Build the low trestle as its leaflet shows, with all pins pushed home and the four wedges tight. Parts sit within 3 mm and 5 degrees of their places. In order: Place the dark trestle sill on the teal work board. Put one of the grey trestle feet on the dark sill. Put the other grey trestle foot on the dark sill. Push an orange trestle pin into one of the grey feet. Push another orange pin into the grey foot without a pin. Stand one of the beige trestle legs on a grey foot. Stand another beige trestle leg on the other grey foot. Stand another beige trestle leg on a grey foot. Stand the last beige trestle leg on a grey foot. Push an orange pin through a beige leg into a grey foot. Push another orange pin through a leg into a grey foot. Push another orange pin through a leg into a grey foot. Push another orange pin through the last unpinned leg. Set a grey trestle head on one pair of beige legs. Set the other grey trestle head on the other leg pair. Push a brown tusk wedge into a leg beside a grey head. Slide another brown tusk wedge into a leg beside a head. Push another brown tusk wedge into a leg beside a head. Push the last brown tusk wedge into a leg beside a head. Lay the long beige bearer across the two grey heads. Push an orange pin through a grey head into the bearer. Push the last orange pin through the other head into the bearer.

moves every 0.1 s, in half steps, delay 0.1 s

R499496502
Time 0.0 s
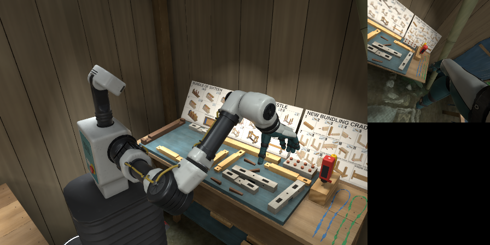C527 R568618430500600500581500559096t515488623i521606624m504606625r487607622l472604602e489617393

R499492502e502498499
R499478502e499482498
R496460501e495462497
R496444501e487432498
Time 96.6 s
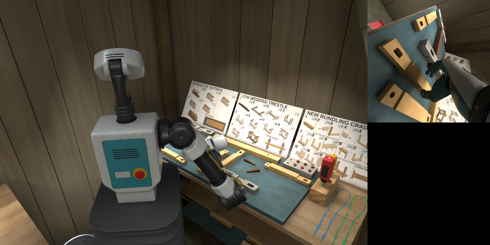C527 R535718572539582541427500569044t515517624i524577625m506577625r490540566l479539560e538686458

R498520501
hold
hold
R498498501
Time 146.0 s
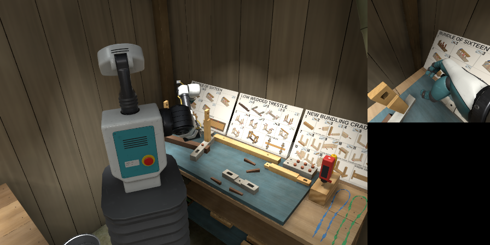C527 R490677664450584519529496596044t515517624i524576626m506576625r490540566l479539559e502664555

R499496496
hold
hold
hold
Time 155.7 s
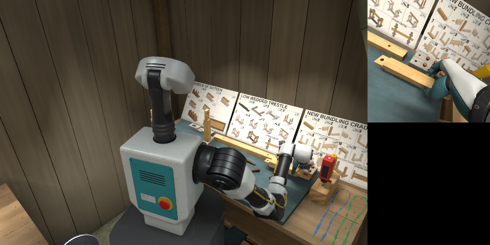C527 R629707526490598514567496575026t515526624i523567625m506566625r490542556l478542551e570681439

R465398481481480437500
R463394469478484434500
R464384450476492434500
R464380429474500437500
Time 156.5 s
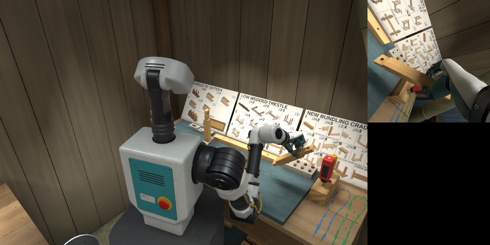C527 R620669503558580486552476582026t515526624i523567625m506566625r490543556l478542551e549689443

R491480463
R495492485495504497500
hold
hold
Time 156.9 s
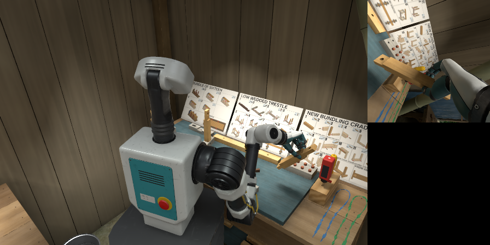C527 R620667498560577480555478580026t515526624i523567625m506566625r490543556l478542551e547689443

hold
B502503504
B507512517
B513525534
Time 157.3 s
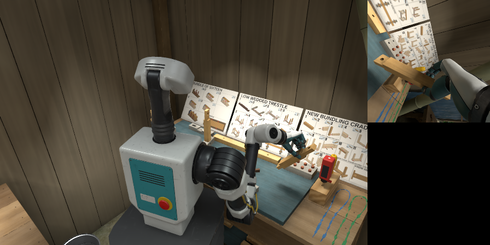C527 R618667501560578482554478581026t515526624i523567625m506566625r490543556l478542551e546689446

B518537550
B522545560
B524548564
B524548564
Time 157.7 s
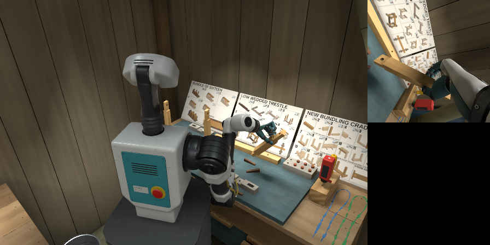C527 R588666539563577492539478590026t515526624i523567625m506566625r490543556l478542551e526689472

B520542556
B516533545
B510519528
B505508512
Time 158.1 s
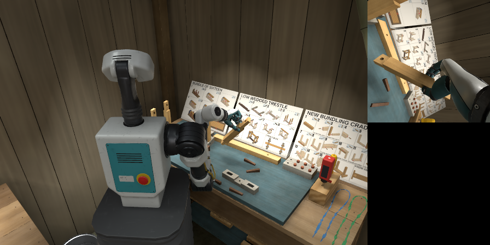C527 R561666564564577500526478594026t515526624i523567625m506566625r490543556l478542551e512689488

B507507513
B516515527
B526525544
B534533556
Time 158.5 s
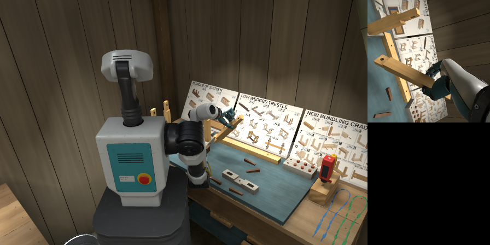C527 R550666576563578506519477596026t515526624i523567625m506566625r490543556l478542551e502689500

B538538563
B538539565
B534536561
B528529550
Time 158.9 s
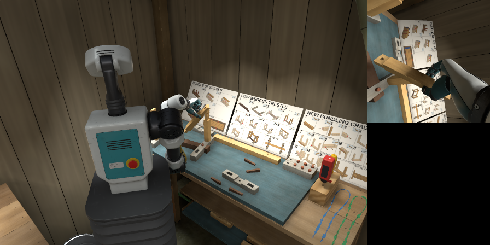C527 R505667611561577517500479598026t515526624i523567625m506566625r490543556l478542551e477689524

B520520535
B510510518
hold
hold
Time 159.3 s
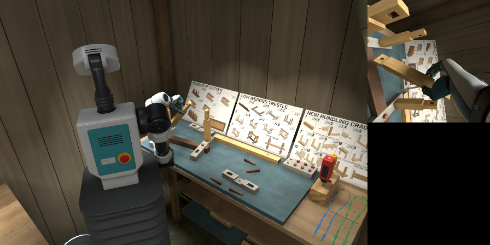C527 R490666619560577521494478597026t515526624i523567625m506566625r490543556l478542551e468689531

hold
hold
hold
hold
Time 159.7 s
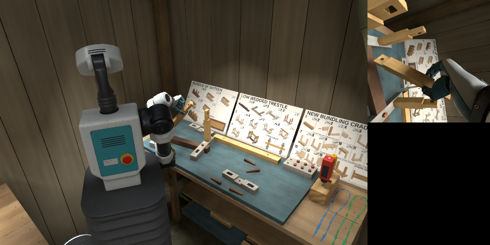C527 R491667619560577521494478597026t515526624i523567625m506566625r490543556l478542551e468689531

hold
hold
R515494473498510492500
R532494448493522485500
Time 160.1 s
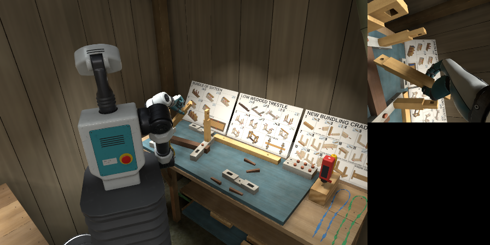C527 R492666617561577520496479598026t515526624i523567625m506566625r490543556l478542551e468689530

R550502424487538477500
R564512407483550472500
R565516397481556470500
R560512396482558470500
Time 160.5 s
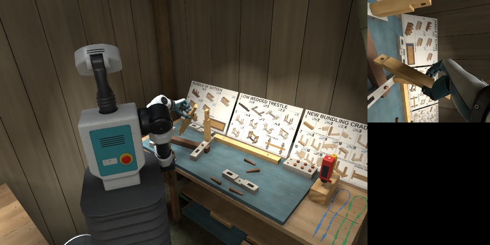C527 R504668600575566492522487597026t515526624i523567625m506566625r490543556l478542551e470692525

R549508395486558469500
R539510402489554470500
R523520432494536479500
R510530464496520489500
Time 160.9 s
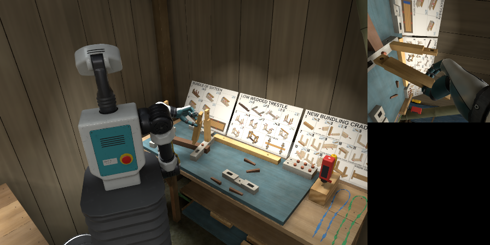C527 R513671581578550462550487585026t515526624i523567625m506566625r490543556l478542551e475694518

R502528487
R499518496
hold
hold
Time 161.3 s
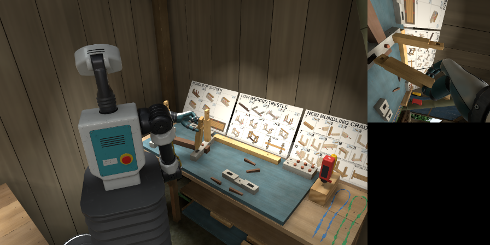C527 R513675579577548459553486584026t515526624i523567625m506566625r490543556l478542551e476695515

R498498499
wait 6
R498496501
hold
hold
hold
R496498499
R496502501498498501500
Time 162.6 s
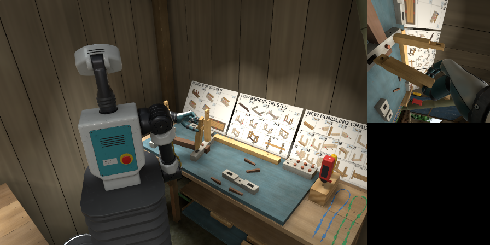C527 R513675579577548459553486584026t515526624i523567625m506566625r490543556l478542551e476695515

R496506501
R496508501498498499500
R496506499498498499500
R496506499496498501500m499481492
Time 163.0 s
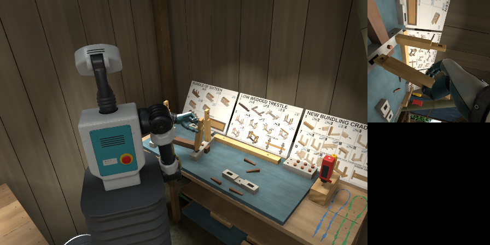C527 R513677580578547459552488585026t515526624i523567625m506566625r490543556l478542551e476695514

R497504497
R498502494
R499500490
R500498487
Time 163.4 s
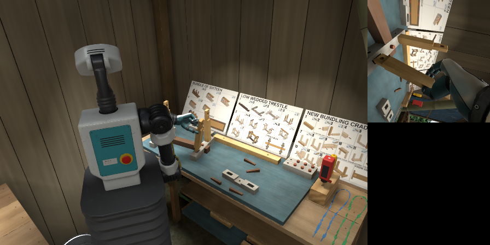C527 R513678579578547459551489585026t516526624i523567625m507566625r490543556l478542551e476696513

R500498492498500499500
R496498501495500497500
R492498509493500496500
R491498511492500494500
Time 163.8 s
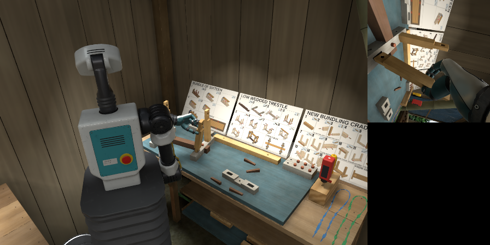C527 R513679579579545458551491585026t516526624i523567625m507566625r490543556l478542551e475696513

R491498511492500494500
R491498511493500496500t502536486i498481494
R491498511493500496500
R493498511493500496500
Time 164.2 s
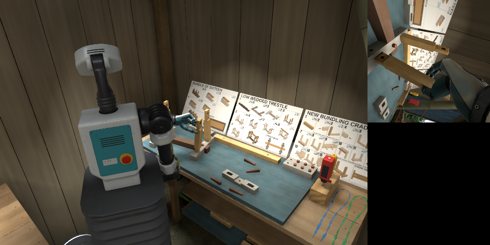C527 R511679581580540455551494586026t516526624i523567625m507566625r490543556l478542551e473695515

R492498509493500496500
R492498509493500496500
R491500511493500496500
R493502511494500495500
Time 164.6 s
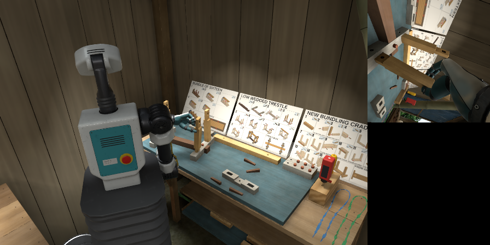C527 R510679583581536453551497586026t516526624i523567625m507566625r490543556l478542551e472695517

R492502509494500495500
R492500509493500498500
R493500511493500498500
R493500511493500496500
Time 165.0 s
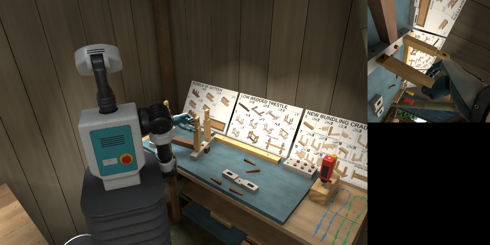C527 R509680586582532452551500586026t516525624i523567625m507566625r490543556l478542551e470694519

R493502511494500495500
R492500509494500495500
R492500509494500495500
R492500509493500498500
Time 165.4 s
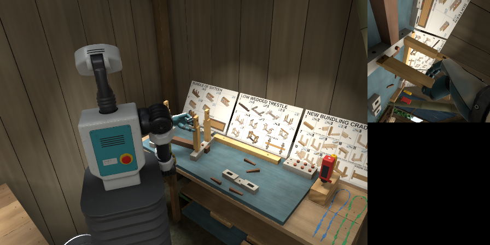C527 R508680588583527450551502586026t516525624i523566625m507566625r490543556l478542551e469693521

R494502508493500498500
R495504504
R496508501
R498510499
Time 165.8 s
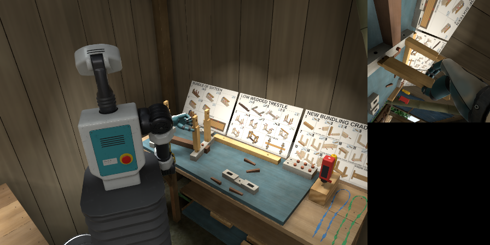C527 R507682589583524449551504586026t516525624i523567625m507566625r490543556l478542551e468693522

R499510498
R499510496
R499508496
R498508499
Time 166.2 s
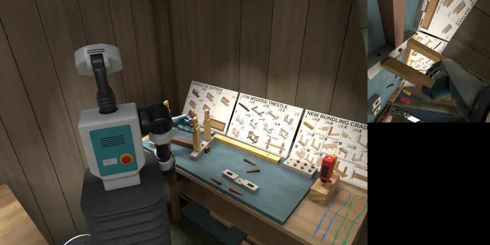C527 R508684589583524449551504586026t516525624i523567625m507566625r490543556l478542551e469693520

R498506499
hold
hold
hold
hold
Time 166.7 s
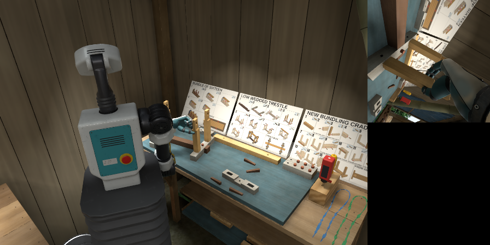C527 R507685589583525450551504586026t515525624i524567625m506566625r490543556l478542551e469694520

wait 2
Rt501526491i499487496m499487495
Rt500508498i500496499m500496499
Rt500499500i500501500m500501500
Rt500497500i500503500m500503500
Rt500495500i500505500m500505500
Rt500491500i500511500m500511500r500499502l500499501
Rt500494500i500507500m500508500r500498506l501498505
